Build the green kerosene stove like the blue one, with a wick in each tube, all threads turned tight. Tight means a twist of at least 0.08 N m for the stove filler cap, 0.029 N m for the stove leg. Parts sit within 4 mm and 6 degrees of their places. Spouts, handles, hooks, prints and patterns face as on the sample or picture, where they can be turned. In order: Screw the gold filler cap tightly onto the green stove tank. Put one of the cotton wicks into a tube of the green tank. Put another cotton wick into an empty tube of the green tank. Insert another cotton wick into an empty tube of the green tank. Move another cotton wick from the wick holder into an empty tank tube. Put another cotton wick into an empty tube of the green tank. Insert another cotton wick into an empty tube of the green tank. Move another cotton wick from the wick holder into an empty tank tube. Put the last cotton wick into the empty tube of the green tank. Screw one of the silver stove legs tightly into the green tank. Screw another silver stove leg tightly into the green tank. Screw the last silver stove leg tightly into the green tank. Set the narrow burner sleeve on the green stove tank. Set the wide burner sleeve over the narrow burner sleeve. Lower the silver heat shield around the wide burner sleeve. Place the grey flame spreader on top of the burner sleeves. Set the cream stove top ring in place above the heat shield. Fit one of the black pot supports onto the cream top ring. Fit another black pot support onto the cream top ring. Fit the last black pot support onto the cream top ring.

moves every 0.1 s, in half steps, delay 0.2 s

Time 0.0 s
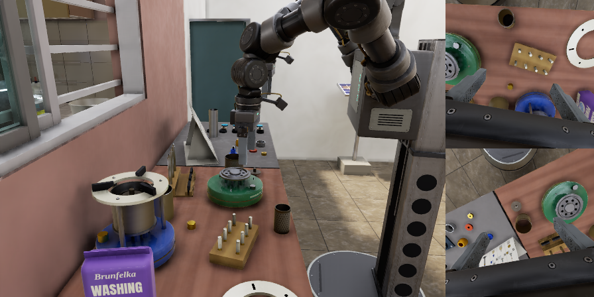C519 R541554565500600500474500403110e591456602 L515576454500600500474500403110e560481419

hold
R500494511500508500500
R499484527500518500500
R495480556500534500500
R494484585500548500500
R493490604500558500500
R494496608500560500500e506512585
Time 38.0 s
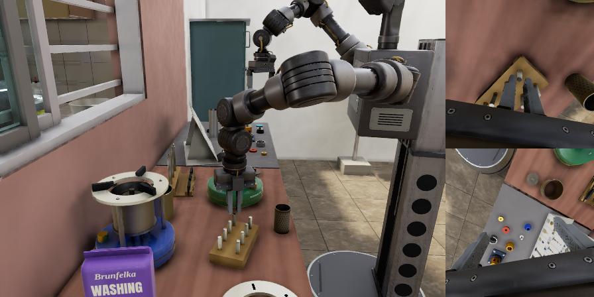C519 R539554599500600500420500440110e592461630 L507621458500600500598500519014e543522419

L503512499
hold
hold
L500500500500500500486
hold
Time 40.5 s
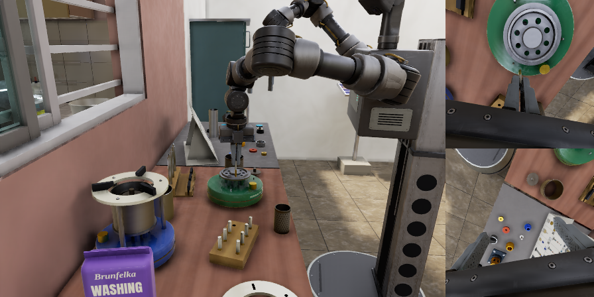C519 R539554599500600500420500440110e592461630 L510600506500600500599500512005e529508451

L502510520
L501510504
hold
L500502500
hold
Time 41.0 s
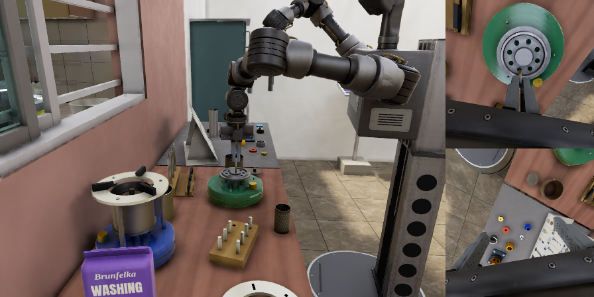C519 R539554598500600500420500440110e592461630 L510602514500600500599500511005e527509460

hold
L500504500
L501510498
L501514498
L500516500
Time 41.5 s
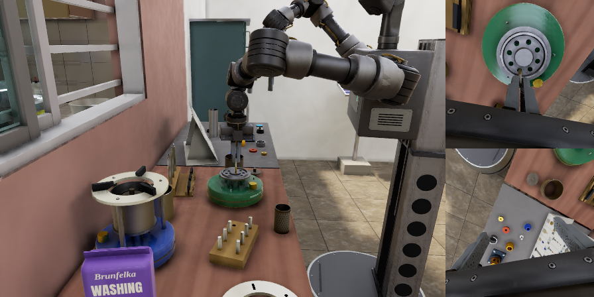C519 R539554599500600500420500440110e592461630 L510602514500600500599500511005e527509460

L500524500
L500534500
L500542500
L500550500501500498500
L500546500
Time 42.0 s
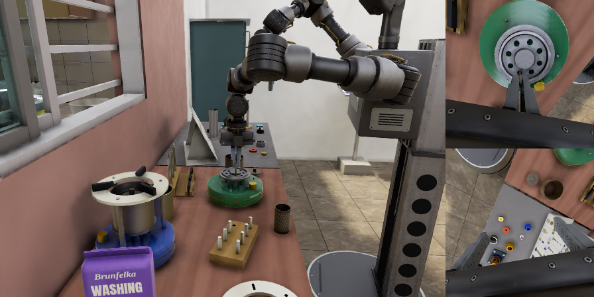C519 R539553599499600500420500440110e592461630 L510607513499600500599501511005e526513460

L500534500
L500522500
hold
hold
hold
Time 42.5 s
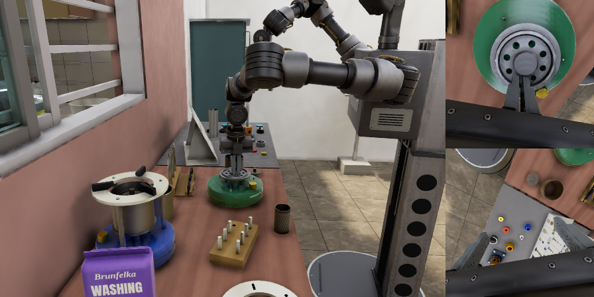C519 R539553599500600500420500440110e592461630 L510614513500600500599500511005e525517461

L499506502500500500510
L499502502500500500509
L500498500
L500490500
L502474501
L502460494
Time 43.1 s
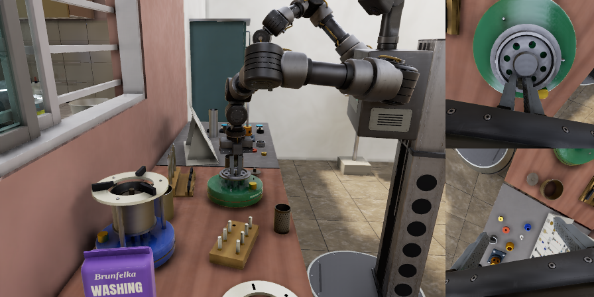C519 R539554599500600500420500440110e592461630 L510614514500600500599500511014e525518461

L506464466
L511480434500498500500e518480432
L514498407501496498500e524492413
L514508395501496498500e529504404
L516514393500496500500e534512402
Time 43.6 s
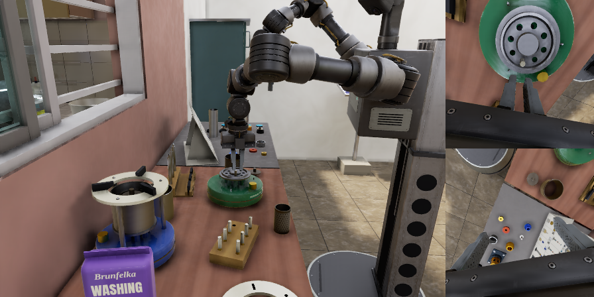C519 R539554599500600500420500440110e592461630 L511607504500600500599500512014e527513454

L516514395500496500500e540512406
L516516395500496500500e546508412
L515516397500496500500e549512415
L516518395
L514520399498496499500
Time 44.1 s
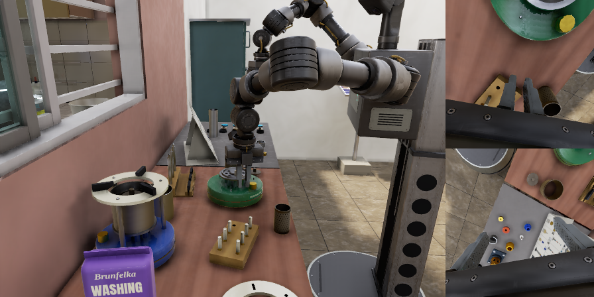C519 R539554599500600500420500440110e592461630 L515610477500600501599500516014e537514429

L513524415
L509524438
L506522466
L503518486
L499510496
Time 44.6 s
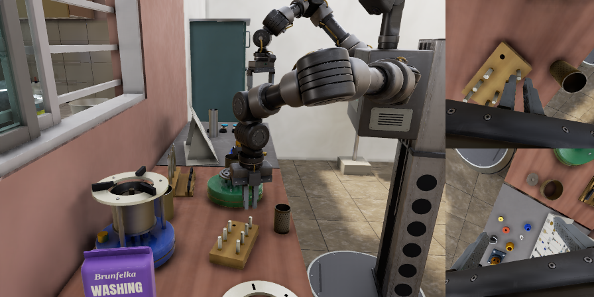C519 R539554598500600500420500440110e592461630 L518616455500600500598500518014e549520411

hold
L500500500
hold
L502502501
L502514501
L502526501500498500500e498524499
L500530500
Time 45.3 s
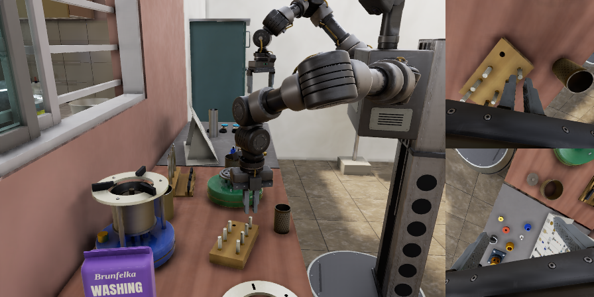C519 R539554599500600500420500440110e592461630 L518618454500600500598500518014e550521410

L500528500
L500520500
L500510500
hold
hold
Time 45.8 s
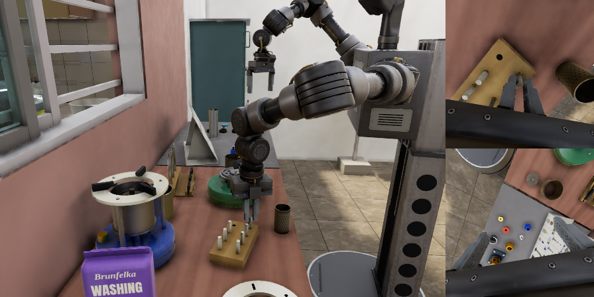C519 R539554598500600500420500440110e592461630 L519625454500600500598500519014e549526411

L500500500500500500486
hold
hold
hold
L502498501
L502488501
